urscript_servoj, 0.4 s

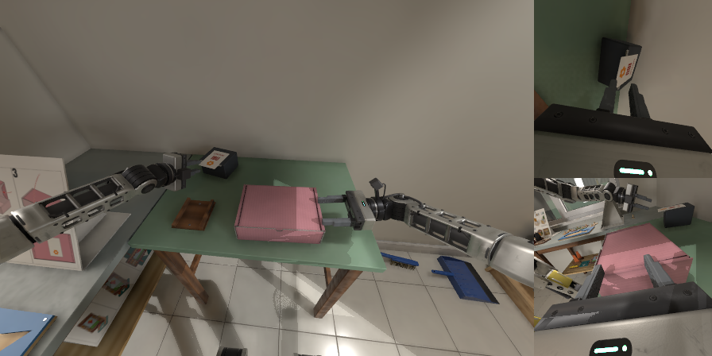R joints 51 45 -78 65 -16 68 -115, 471 -141 82, -1 99 -13, 100 1 0, 70. L joints 44 57 -59 89 39 -18 121, 618 297 111, 86 -27 -43, 42 -13 90, 22. Torso joints 374. Base. Head 4 41. Camera 123 6 505, 75 5 -66, 7 -100 0
servoj([0.8907, 0.7913, -1.3589, 1.1301, -0.2840, 1.1954, -2.0064]) # right
rq_move(92) # right
servoj([0.7669, 0.9988, -1.0267, 1.5462, 0.6877, -0.3204, 2.1064]) # left
rq_move(203) # left
set_torso([0.374])
set_base([0.000, 0.000, 0.0000])
set_head([0.0688, 0.7192])

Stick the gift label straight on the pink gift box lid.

servoj([0.8904, 0.7902, -1.3703, 1.1237, -0.3021, 1.1864, -2.0060]) # right
servoj([0.7725, 0.9743, -1.0354, 1.5143, 0.6846, -0.3144, 2.0922]) # left
